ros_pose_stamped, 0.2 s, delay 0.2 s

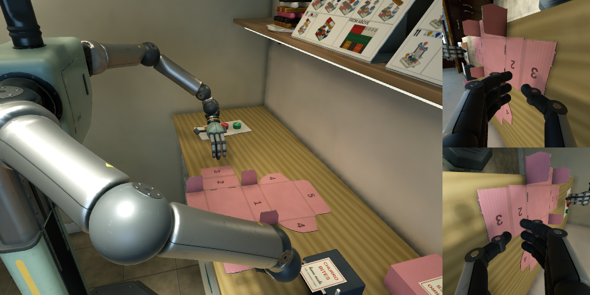R 560 -250 79, 0 74 -67, 0 67 74, 15, tips 0 -17 145, 23 15 146, 0 15 146, -23 15 146. L 558 268 78, 0 -74 -67, 0 67 -74, 15, tips 0 17 145, 23 -16 146, 0 -16 146, -23 -16 146. Base. Camera 362 -772 730, 17 85 -50, 98 -20 0
right_pose: {position: {x: 0.5602, y: -0.2503, z: 0.0795}, orientation: {x: -0.001, y: 0.914, z: 0.406, w: 0.000}}
right_gripper: {position: 0.0150}
right_thumb: {thumb_x: 0.0000, thumb_y: -0.0173, thumb_z: 0.1450}
right_index: {index_x: 0.0230, index_y: 0.0154, index_z: 0.1462}
right_middle: {middle_x: 0.0000, middle_y: 0.0154, middle_z: 0.1462}
right_ring: {ring_x: -0.0230, ring_y: 0.0154, ring_z: 0.1462}
left_pose: {position: {x: 0.5585, y: 0.2681, z: 0.0781}, orientation: {x: -0.002, y: 0.913, z: -0.407, w: 0.001}}
left_gripper: {position: 0.0154}
left_thumb: {thumb_x: 0.0000, thumb_y: 0.0174, thumb_z: 0.1453}
left_index: {index_x: 0.0230, index_y: -0.0157, index_z: 0.1462}
left_middle: {middle_x: 0.0000, middle_y: -0.0157, middle_z: 0.1462}
left_ring: {ring_x: -0.0230, ring_y: -0.0157, ring_z: 0.1462}
base: {forward: 0.0000, left: 0.0000, turn_left: 0.000}

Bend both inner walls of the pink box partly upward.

right_pose: {position: {x: 0.5470, y: -0.2765, z: 0.0371}, orientation: {x: 0.000, y: 0.914, z: 0.405, w: -0.002}}
right_gripper: {position: 0.0155}
right_thumb: {thumb_x: 0.0000, thumb_y: -0.0172, thumb_z: 0.1450}
right_index: {index_x: 0.0230, index_y: 0.0156, index_z: 0.1463}
right_middle: {middle_x: 0.0000, middle_y: 0.0156, middle_z: 0.1463}
right_ring: {ring_x: -0.0230, ring_y: 0.0156, ring_z: 0.1463}
left_pose: {position: {x: 0.5442, y: 0.2961, z: 0.0350}, orientation: {x: -0.002, y: 0.914, z: -0.406, w: 0.000}}
left_gripper: {position: 0.0155}
left_thumb: {thumb_x: 0.0000, thumb_y: 0.0172, thumb_z: 0.1453}
left_index: {index_x: 0.0230, index_y: -0.0159, index_z: 0.1463}
left_middle: {middle_x: 0.0000, middle_y: -0.0159, middle_z: 0.1463}
left_ring: {ring_x: -0.0230, ring_y: -0.0159, ring_z: 0.1463}
base: {forward: 0.0000, left: -0.0001, turn_left: 0.000}
